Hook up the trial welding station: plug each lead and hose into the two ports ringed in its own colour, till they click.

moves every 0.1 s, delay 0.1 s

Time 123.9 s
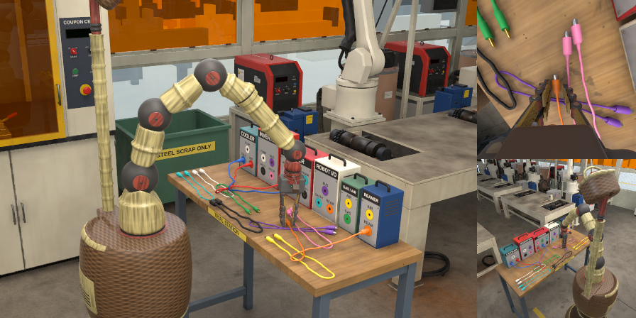C520 R547739738495600503599504515026e475598720

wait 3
R499499499
R499500499
hold
hold
R500500498504498501500
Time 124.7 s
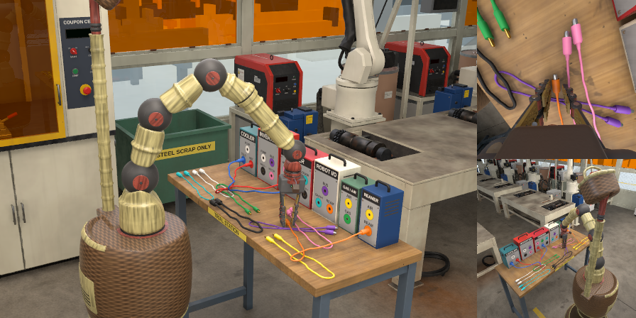C520 R547739738495600502599505515026e476598720

R500500496508497501500
R500501494511496501500
R500502494511496501474
Re512503493
R500503497
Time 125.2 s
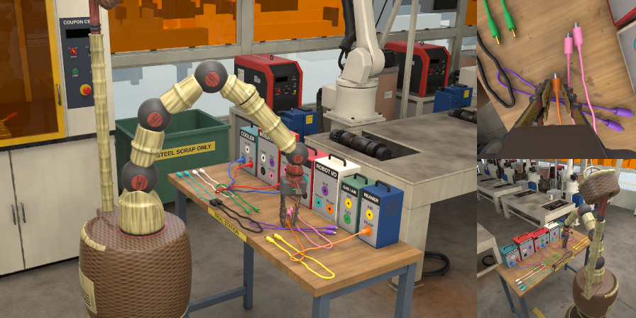C520 R547739736493599515598505519026e477598716

R500504498
hold
R501503498501499499500
hold
hold
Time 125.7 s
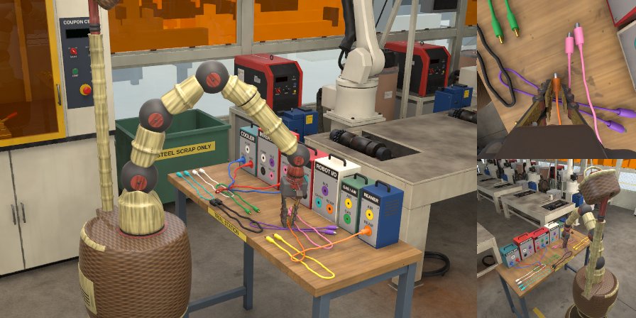C520 R547739736491598516598506520017e478598715

R501503499
hold
R501501499
R502491497
R502480495
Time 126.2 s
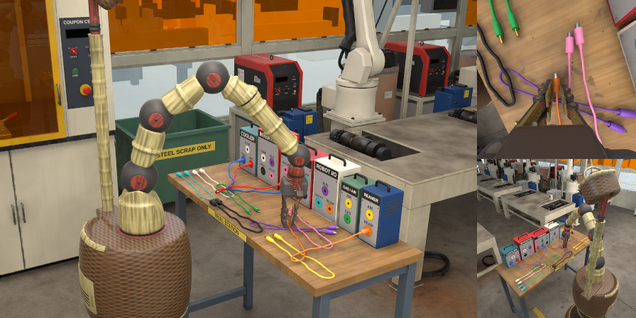C520 R547739736491598516598506520016e478598715

R501470494
R499468494
R499479497
R500491499
hold
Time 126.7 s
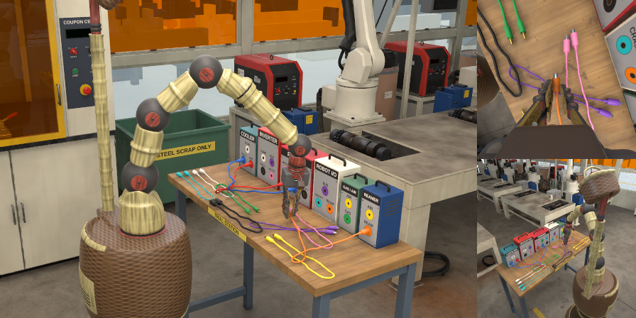C520 R548727733492598517598504521016e472593713

hold
hold
R499497500500503500500
R501497501500506500500
R504496501500509499500
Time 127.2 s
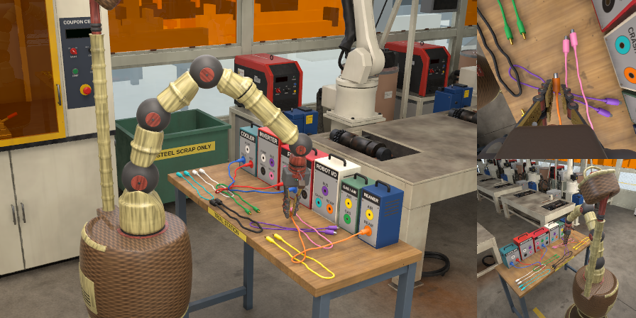C520 R549727733492598517598505519016e472593713

R505496501500512499500
R507495501500516499500
R508495501500518499500
R509494502500520499500
R509494502500520499500
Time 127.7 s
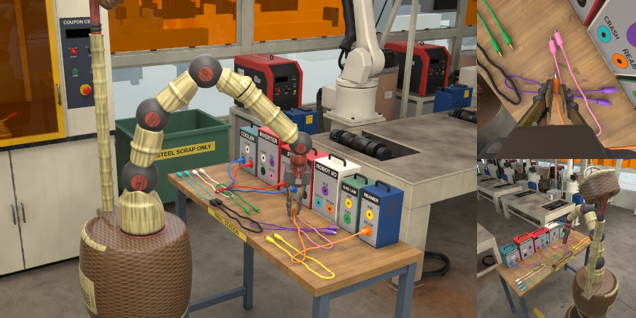C520 R552726734497598518600504496016e472593713

R509494502500520499500
R508495501500520499500
R509495501500520499500
R509494501500520499500
R510494502499520499500
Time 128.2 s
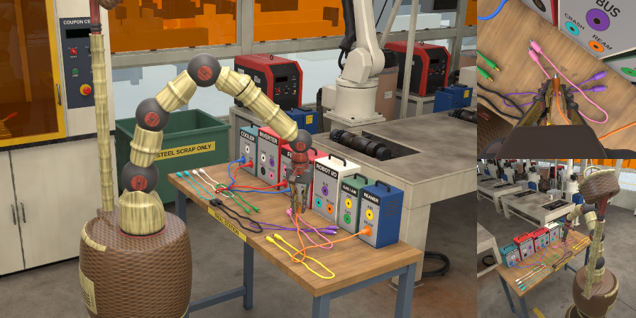C520 R558724735505598517591502458016e471592713

R509495502499520499500
R510496502500520499500
R511497502500519499500
R512499503500518499500
R514503505499518499500
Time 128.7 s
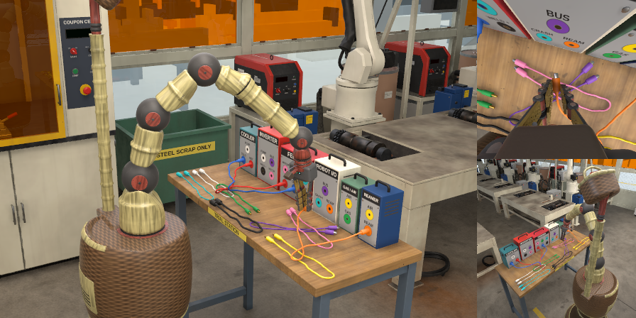C520 R563723735511598514573501431016e471592714

R516505507499515499500
R516507508500512500500
R516507508500508500500
R515506508500505500500
R512504508500503499500
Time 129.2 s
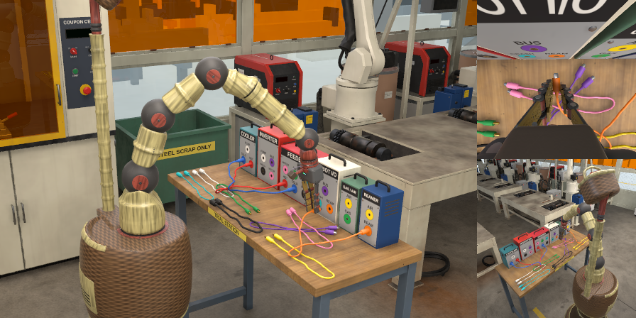C520 R572726739514599510554500416016e477596718

R508502506
R505499504
R503498502
hold
hold
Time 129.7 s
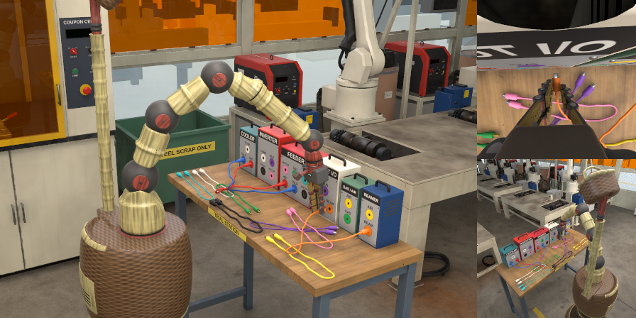C520 R577728741515598509552500414016e481599719

hold
hold
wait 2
R503497504500500501500
R507497506499500502500
R510497507499500501500
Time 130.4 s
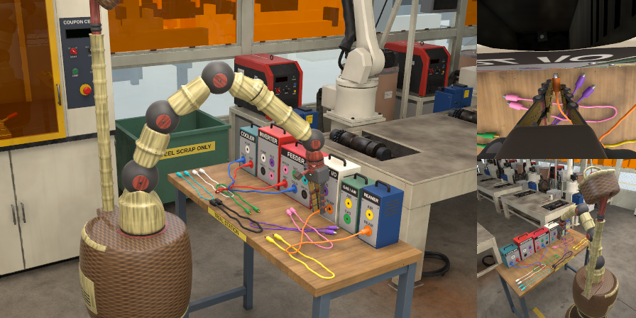C520 R578728742514599509552500415016e482599719

R508499506
R504498504
hold
hold
R505497503502500496500
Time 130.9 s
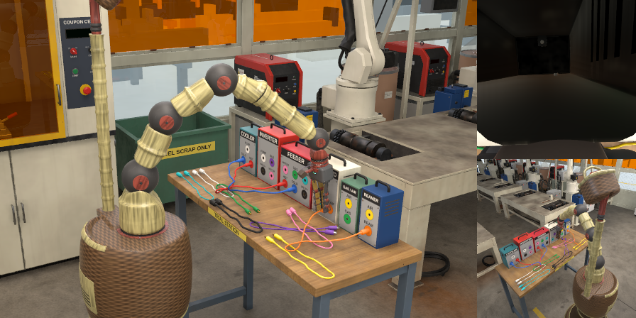C520 R581728744513599508552500414016e485602721

R509496505503500495500
R512495507502500495500
R514493508502500495500
R513492507
R514491507
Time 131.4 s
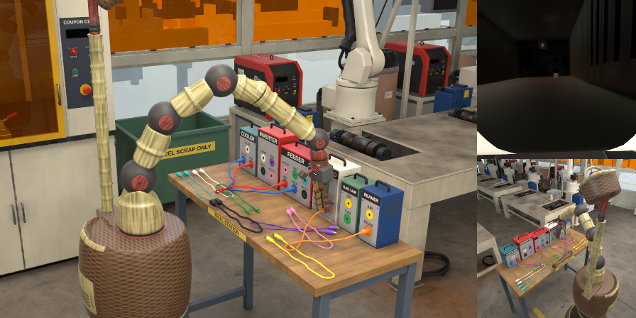C520 R582728745515598509552500415016e485602721

hold
hold
R504495503501500497500
R496499499500500499513
R494499499
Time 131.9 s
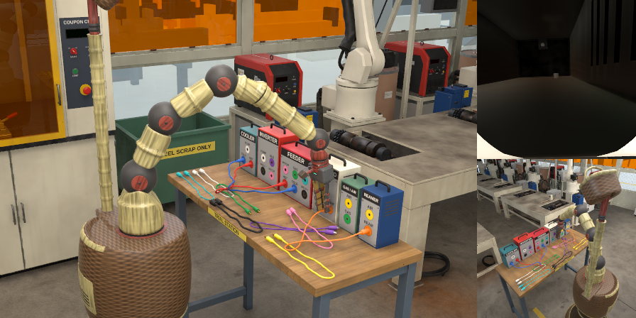C520 R582728745515598509552500415016e486603721

R494499499
R494499499
hold
hold
hold
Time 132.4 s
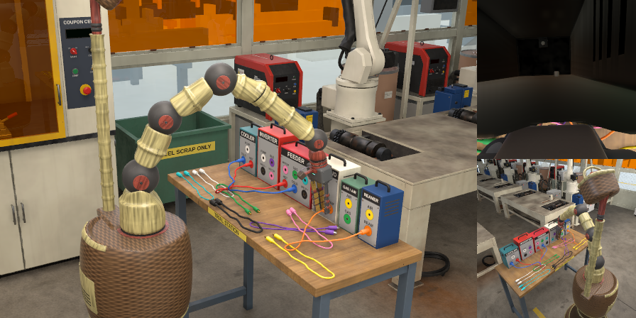C520 R581728744516598509552500415029e484601721

hold
R492479498500498500500
R485462496500494500500
R482461499501488500500
R483479503500483501500
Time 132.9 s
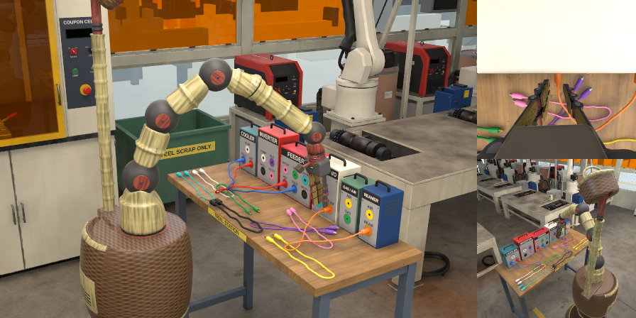C520 R577719743515598511557500418029e479597719

R487491507500480501500
R490494509500479501500
R489495509501479501500
R488495508501480501500
R487496508500480500500
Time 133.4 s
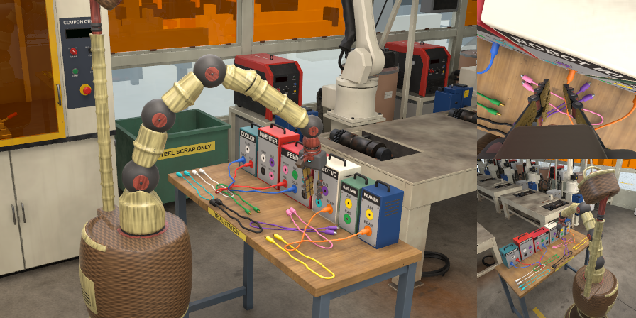C520 R571715747509598516582502443029e475594719

R488496509500480500500
R488498509500480501500
R489499509500480501500
R489499508500480501500
R490498508501480501500
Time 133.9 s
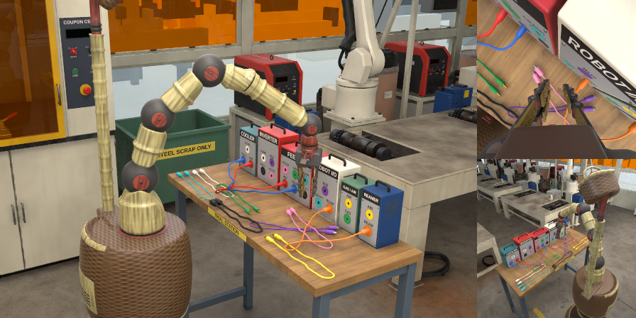C520 R566715752502598518597502475029e474594720

R489498508501480501500
R489498508500480501500
R489498508500479500500
R489498509500480500500
R489498508500482501500
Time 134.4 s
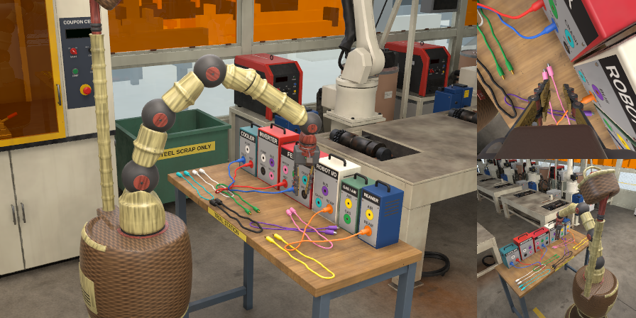C520 R561715756494598518599504511029e475594721

R491498506500485501500
R494498504500489501500
R496498503500493500500
hold
hold
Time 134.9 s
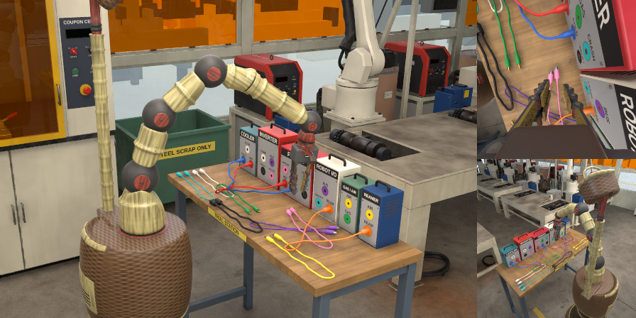C520 R558714759490598516595505532029e475595723

R499499499500500500500
hold
hold
R499498500
hold
hold
hold
R498498500
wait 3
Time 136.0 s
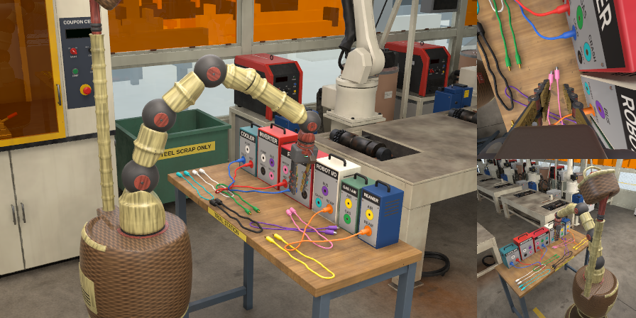C520 R557714759490598516595505532029e475595723

R500510497497499499480
R501523495494499498500
R501532494493499498500
R501531494493499497500
R500529494493499497500
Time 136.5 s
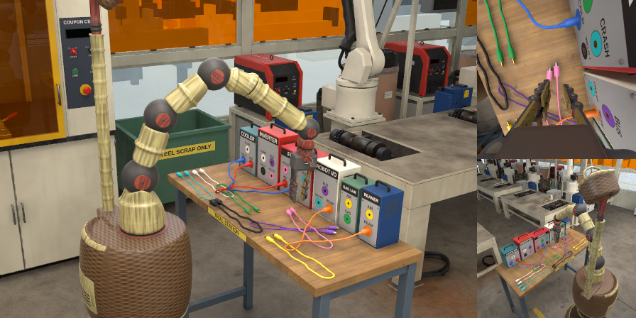C520 R558724757491599508594505533027e478598725

R499526494493499497500
R499517496
R499506498498500498500
hold
hold
